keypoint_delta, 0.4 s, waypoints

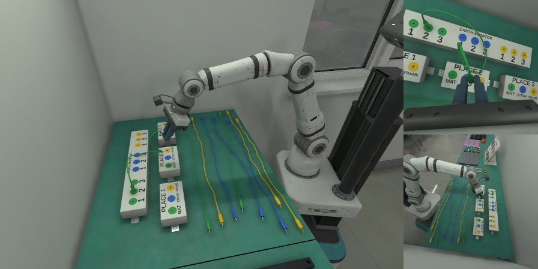R -137 468 643, -45 90 0, -45 -22 87, 12. Base. Camera 1424, -1 59 81, 100 1 0

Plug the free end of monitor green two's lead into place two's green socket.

R523553474457473484474484468
